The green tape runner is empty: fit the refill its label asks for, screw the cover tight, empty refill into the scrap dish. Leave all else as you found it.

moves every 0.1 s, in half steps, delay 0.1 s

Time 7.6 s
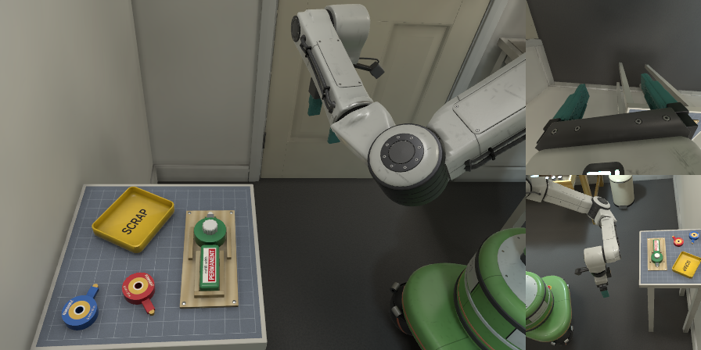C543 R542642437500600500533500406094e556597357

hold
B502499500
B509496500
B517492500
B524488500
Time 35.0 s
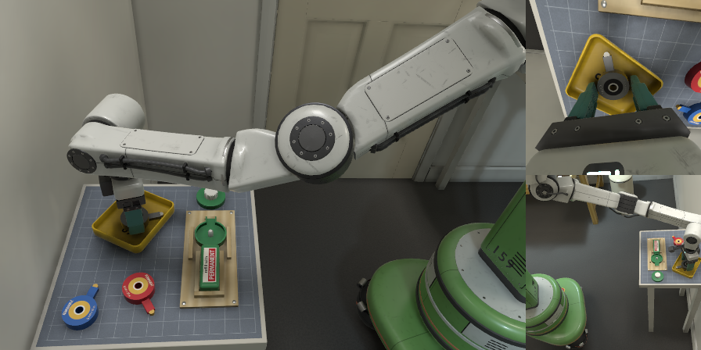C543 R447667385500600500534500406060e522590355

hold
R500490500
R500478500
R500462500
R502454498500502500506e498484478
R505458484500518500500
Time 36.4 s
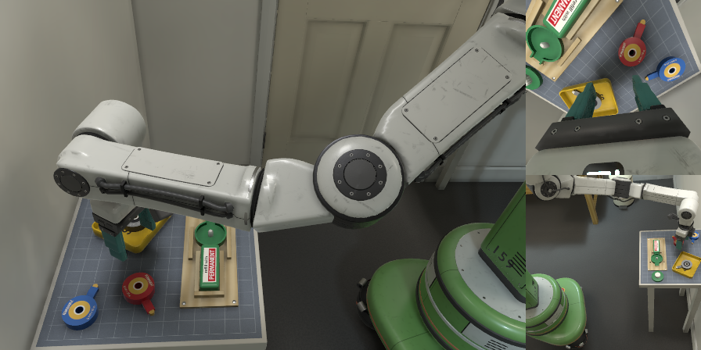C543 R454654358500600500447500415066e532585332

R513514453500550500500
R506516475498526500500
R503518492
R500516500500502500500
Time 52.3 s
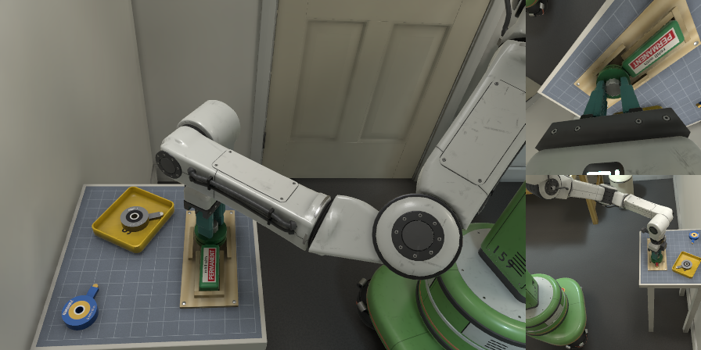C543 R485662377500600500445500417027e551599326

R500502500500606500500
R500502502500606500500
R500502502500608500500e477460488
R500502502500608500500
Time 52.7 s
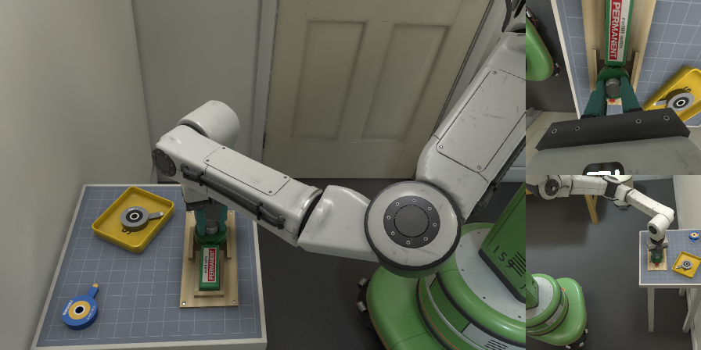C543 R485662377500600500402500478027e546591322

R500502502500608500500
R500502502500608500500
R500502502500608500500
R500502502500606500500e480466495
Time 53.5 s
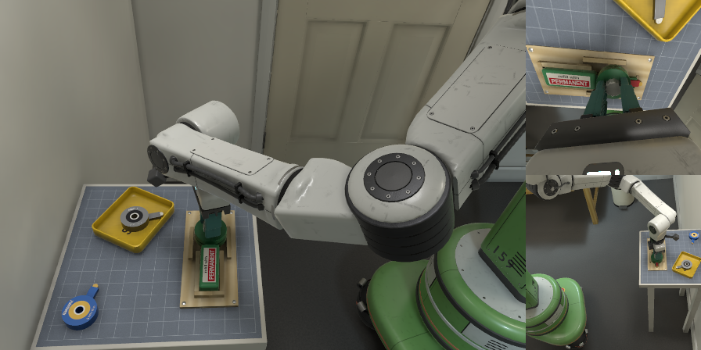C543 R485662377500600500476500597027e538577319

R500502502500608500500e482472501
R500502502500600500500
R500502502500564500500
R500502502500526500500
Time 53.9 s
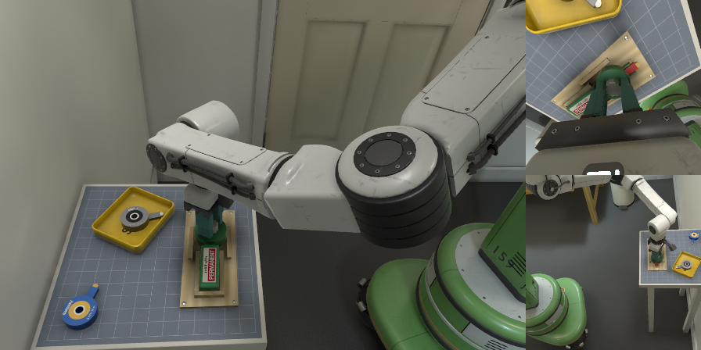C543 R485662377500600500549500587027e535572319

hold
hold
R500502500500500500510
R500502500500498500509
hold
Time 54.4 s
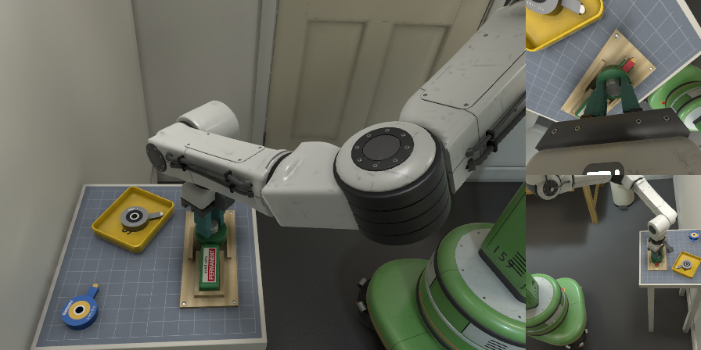C543 R485662377500600500559500581027e534571319

hold
R500500502
hold
R500498502500494500500
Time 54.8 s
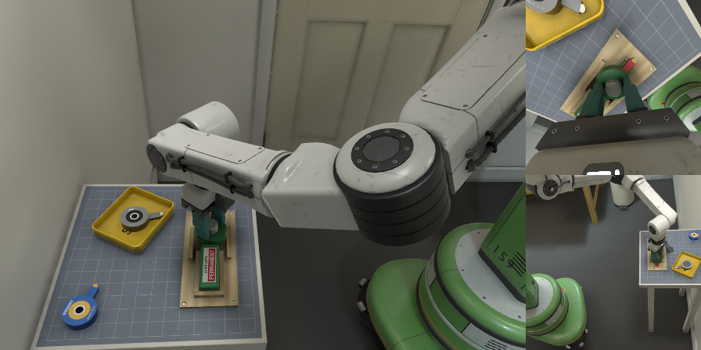C543 R485662377500600500558500581036e534571319

R500498500500456500500
R500496500500414500500
R502498500500394500500e514520497
R500498500500390500500
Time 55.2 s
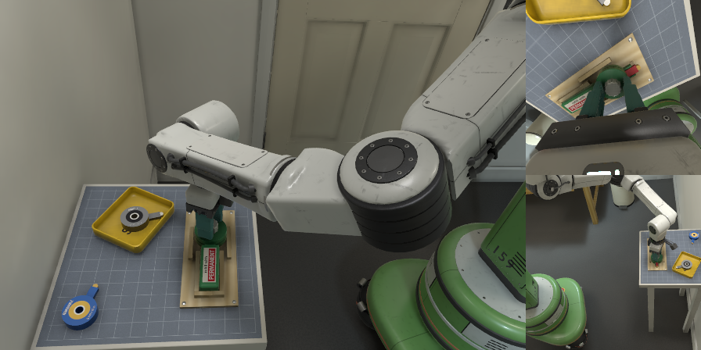C543 R485662377500600500522500598036e536574319

R500500500500388500500
R500498500500388500500
R500500500500390500500
R500500500498390500500e516528505
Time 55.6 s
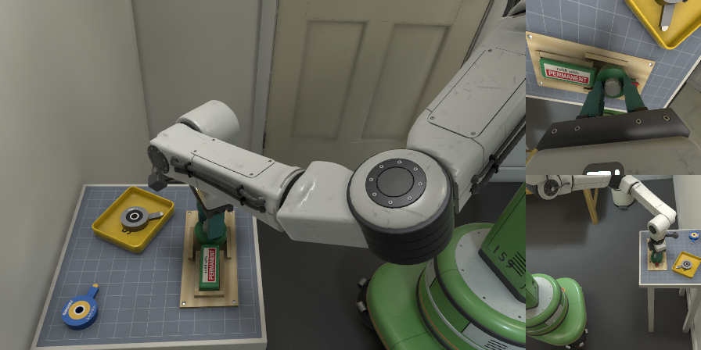C543 R485662377500600501445500584036e539579319

R500500500498388500500
R500498500500388500500
R502500500500390500500e519534509
R502500500500390500500
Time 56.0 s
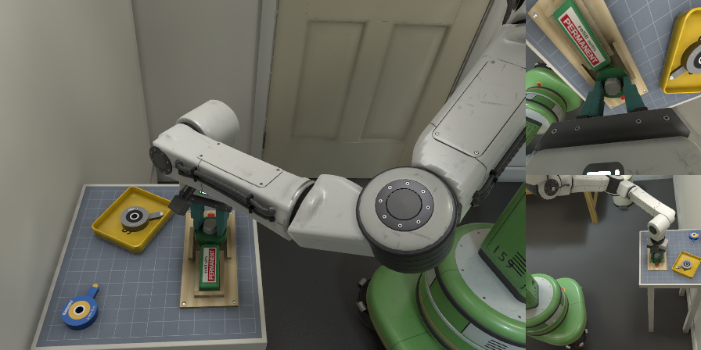C543 R485662377500600500402500519036e543586321

R500500500500390500500
R500500500500388500500
R500500500498388500500e517534517
R500498500498388500500
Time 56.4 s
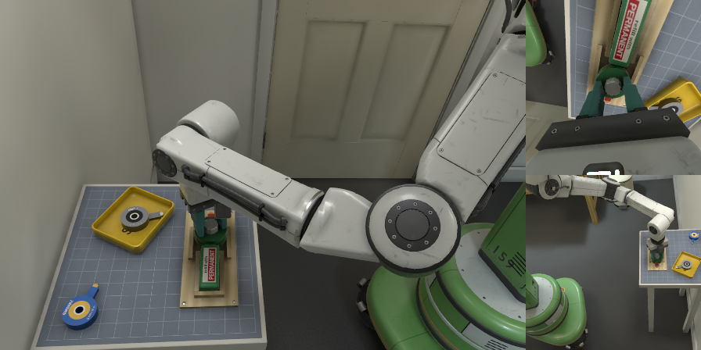C543 R485662377500600500418500443036e548594324

R500498500500390500500
R502500502500390500500
R500500502500390500500e520536527
R500500502500390500500
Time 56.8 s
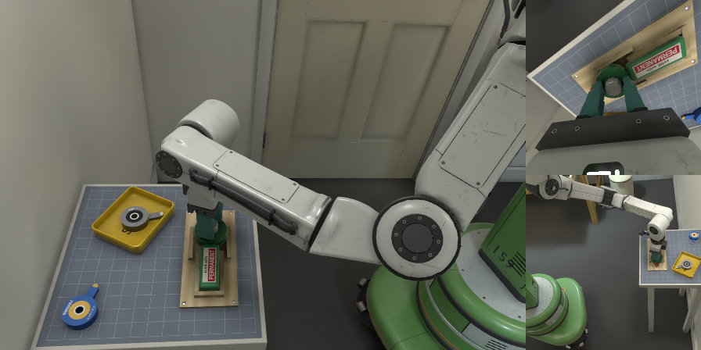C543 R485662377500600500483500401036e552602328

R500498500500388500500
R502500500500388500500
R500500500500390500500e519532535
R500500500500390500500
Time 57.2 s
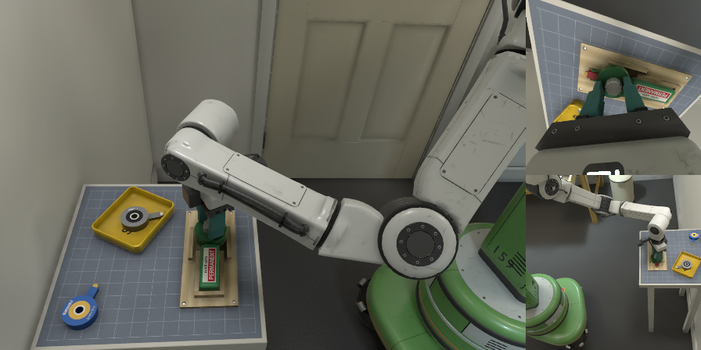C543 R485662377500600500559500419036e556610335

R500498500500390500500
R500500500500390500500e515530539
R500500500498388500500
R500500500498388500500
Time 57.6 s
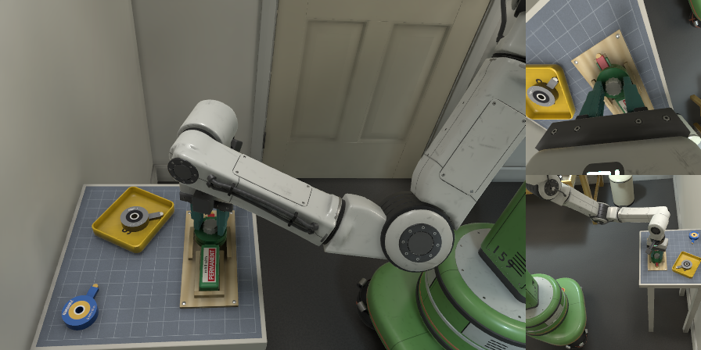C543 R485662377500600501599500486036e560616343

R500498502500390500500e513522539
R500500500500390500500
R500500500500390500500
R502502500500396500500e510514531
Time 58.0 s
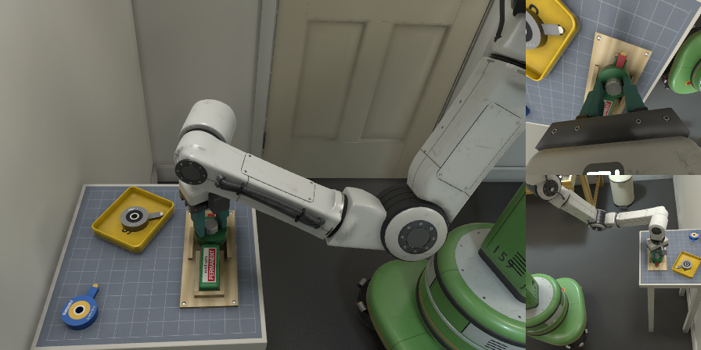C543 R485662377500600500579499561036e562621352

R500500500498434500500
R500500500498474500500
hold
R500500500500500502481
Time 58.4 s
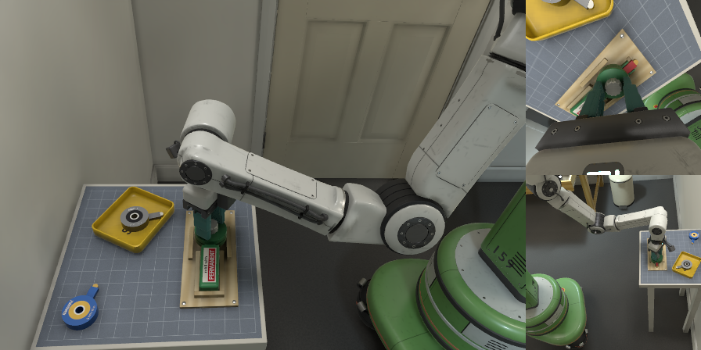C543 R485662377500600500549500587036e563623356

hold
hold
hold
hold
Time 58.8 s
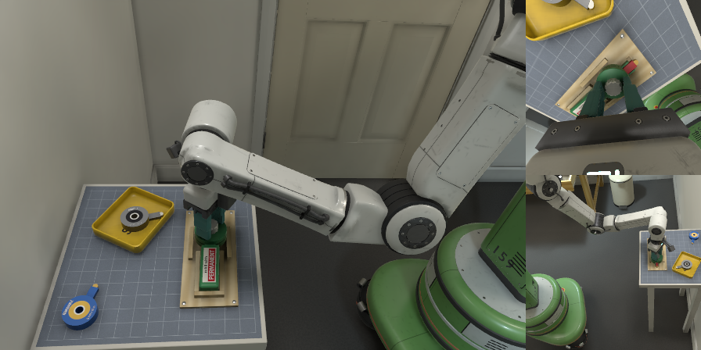C543 R485662377500600500549500587031e564623356

hold
hold
hold
R500498500500544500500
R500498500500590500500e492488471
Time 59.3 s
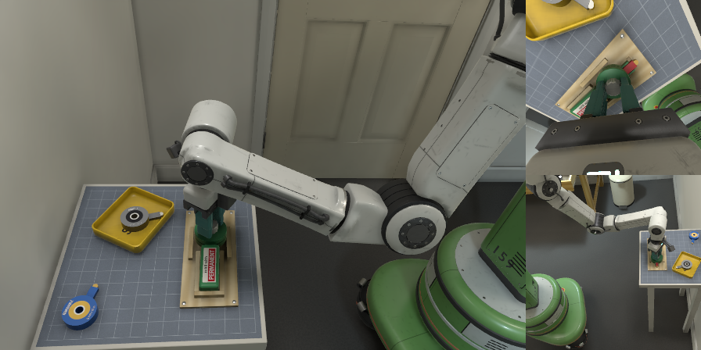C543 R485662377500600500549500587027e564623356

R500498500500610500500
R502500500500610498500
R500500500500610498500e487478459
R500500500500610500500
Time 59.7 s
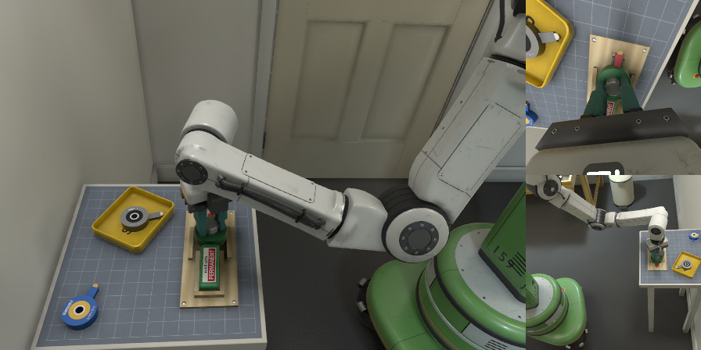C543 R485662377500600500594500535027e562621350

R500500500500610500500e485472457
R500500500500612500500
R500500500500612500500
R502500500498610500500e481466457
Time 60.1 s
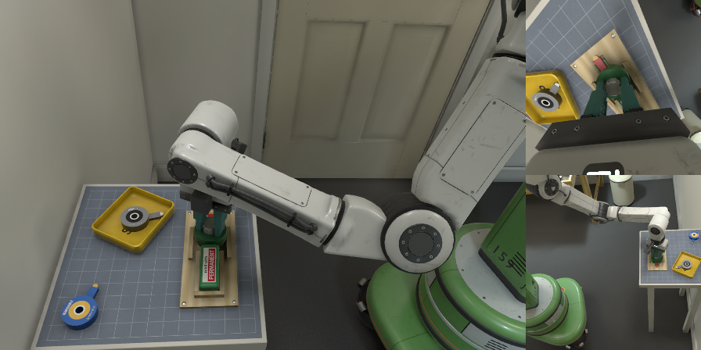C543 R485662377500600501590500457027e559615341

R500500500498610500500
R500500500500612500500
R500500500500612500500
R500500500498610500500e478458468
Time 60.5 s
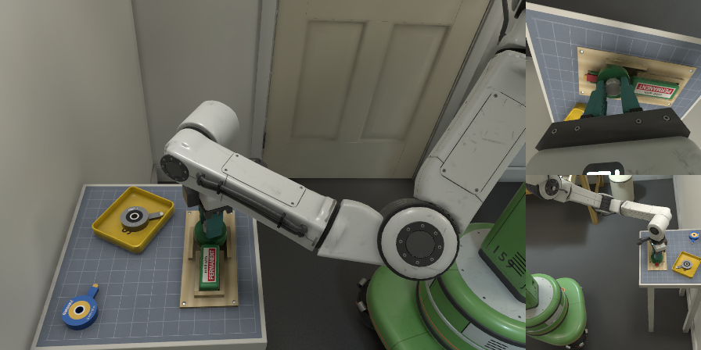C543 R485662377500600500532500405027e555608333

R500500500498610500500
R500500500500610500500
R500500500500612500500
R500500500500612500500e476458476
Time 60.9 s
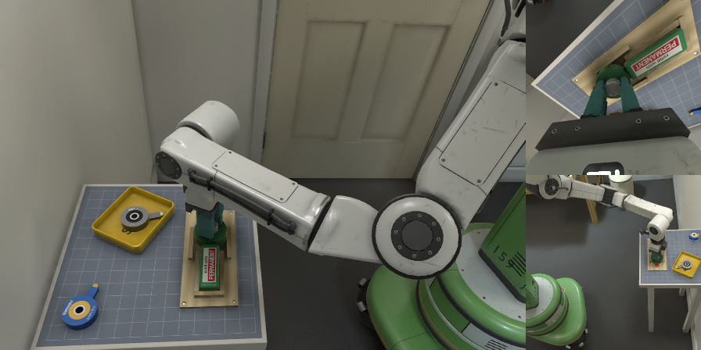C543 R485662377500600500455500411027e551600327

R500500500500610500500
R500500500500610500500
R500500500500610502500
R500500500500612502500e479460485
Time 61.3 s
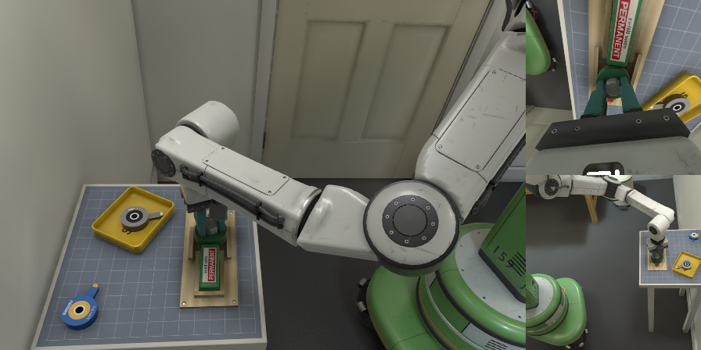C543 R485662377500600500405500470027e546592323

R500500502500612500500
R500500502500610500500
R500500502500610500500
R500500500500612500500
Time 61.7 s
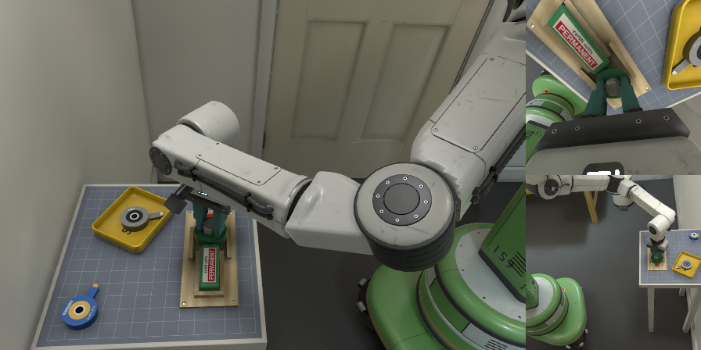C543 R485662377500600500412500547027e542584320

R500500500500612500500e481466493
R500500500500610500500
R500500500500610500500
R500500502500612500500
